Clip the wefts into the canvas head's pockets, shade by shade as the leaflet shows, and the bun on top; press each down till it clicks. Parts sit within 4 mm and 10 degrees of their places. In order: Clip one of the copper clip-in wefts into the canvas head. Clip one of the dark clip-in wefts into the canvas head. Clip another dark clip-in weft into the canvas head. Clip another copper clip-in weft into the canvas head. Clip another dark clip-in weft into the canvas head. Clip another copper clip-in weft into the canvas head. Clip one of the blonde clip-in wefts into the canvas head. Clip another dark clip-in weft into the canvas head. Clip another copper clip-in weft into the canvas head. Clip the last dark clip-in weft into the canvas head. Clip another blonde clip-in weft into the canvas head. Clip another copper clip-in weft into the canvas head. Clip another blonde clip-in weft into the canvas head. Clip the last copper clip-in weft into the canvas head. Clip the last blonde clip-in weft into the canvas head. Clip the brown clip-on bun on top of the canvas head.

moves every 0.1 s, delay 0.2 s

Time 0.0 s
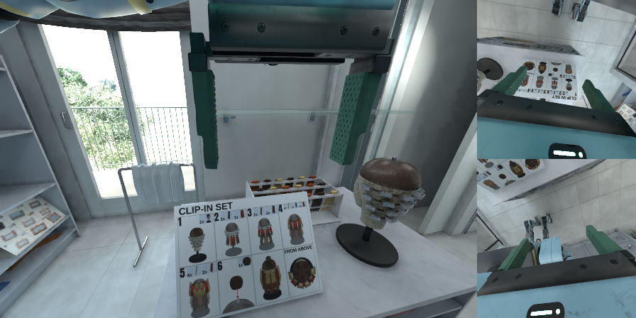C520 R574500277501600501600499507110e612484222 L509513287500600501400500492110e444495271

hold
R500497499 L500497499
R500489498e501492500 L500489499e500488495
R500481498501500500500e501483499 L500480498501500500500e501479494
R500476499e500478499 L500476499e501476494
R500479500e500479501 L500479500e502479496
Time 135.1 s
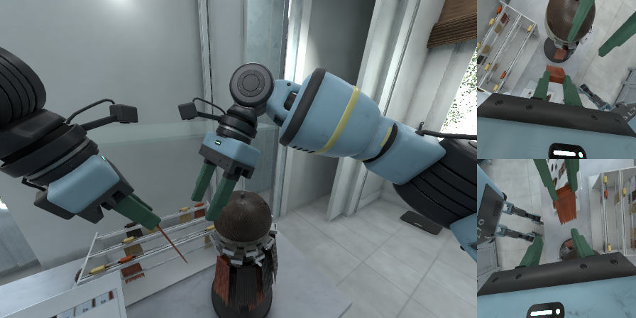C520 R484544311461587471441501581055e571525299 L466544306535587535571500429027e379524262

R493508497 L507508499
R497505498 L504505500500501500500
hold
hold
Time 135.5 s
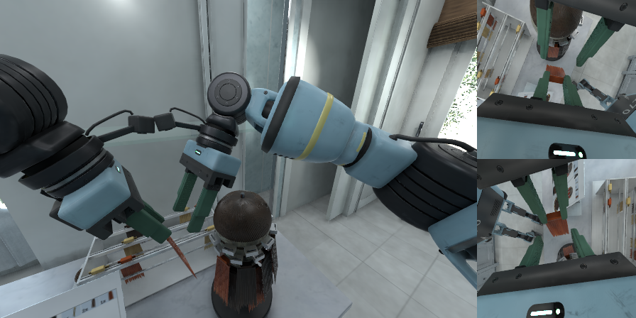C520 R478548308463587469437500577055e566527300 L470548304537588531564500423027e381525265

hold
hold
R497505498
R494511496
R493514495
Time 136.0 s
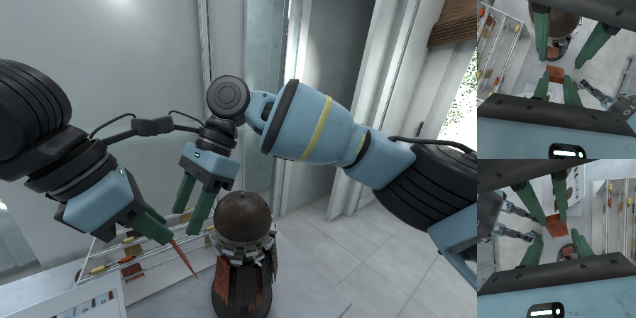C520 R478548308463587469437500578055e566527300 L471549304537588531564500423027e381525265

R494514495
R495512495
R496509496e500500500
R497506498e499499500
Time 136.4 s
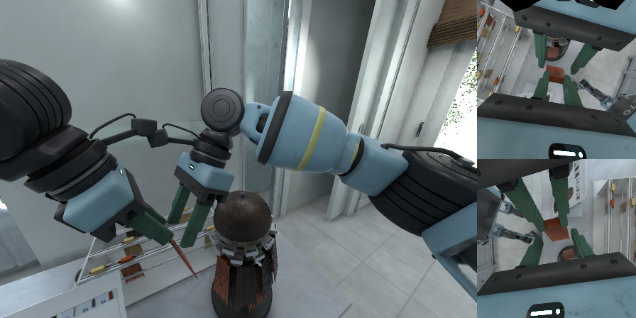C520 R475554306463587469437500578055e565530301 L471549304537588531564500423027e381525265

R498504499
R499503499
hold
hold
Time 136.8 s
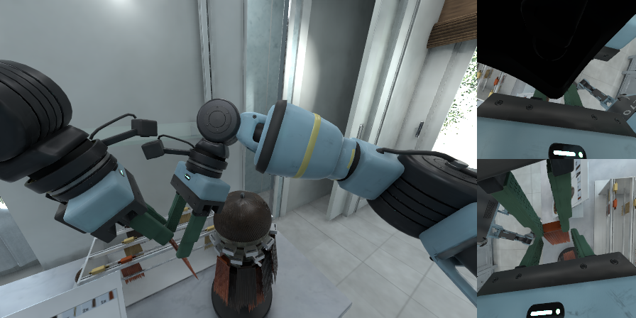C520 R474557305463587469437500578055e565530302 L471549304537588531564500423027e381525265

R500500500500501500479
hold
hold
hold
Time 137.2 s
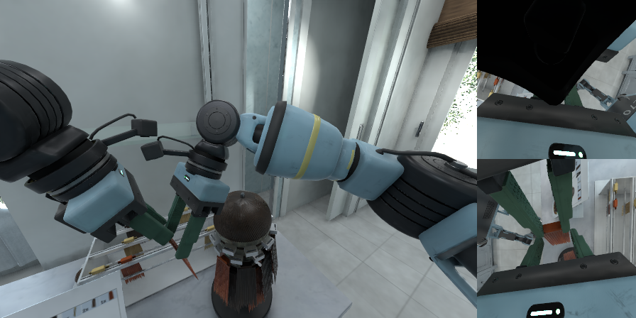C520 R474557305462587469437500578046e565530301 L471549304537588531564500423027e381525265

hold
hold
L500500501500500500514
L500500501500500500512
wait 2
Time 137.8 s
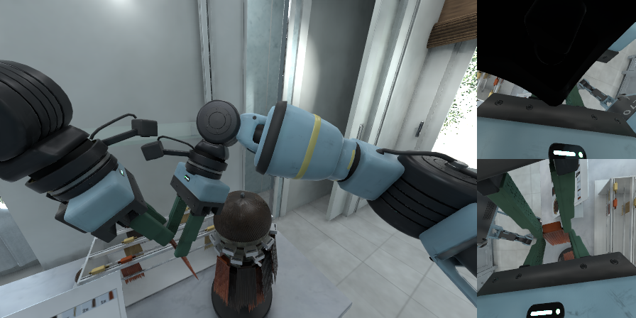C520 R474557305462587469438500578045e565530301 L471549304537588531564500423038e381525265

R502501502 L499497499
R506503505 L497493498
R513507507500502500500 L492489498500498500500
R520512508500505500500 L486487499501496499500e492494487
R523514506500509501500 L480488502501493499500e488498485
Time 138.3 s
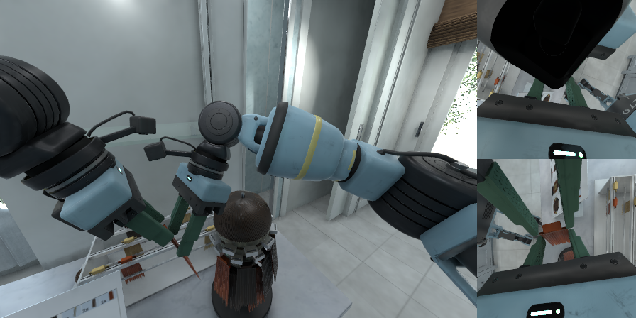C520 R475558306462587469438500578045e566531302 L470548303537588531564500423039e381525264

R523514502499513501500 L475493507501490499500e487502485
R522514498499516501500 L471502513501486498500
R520513494499517501500 L470511519501484499500
R519511492500518501500e533497490 L471519523501482500500
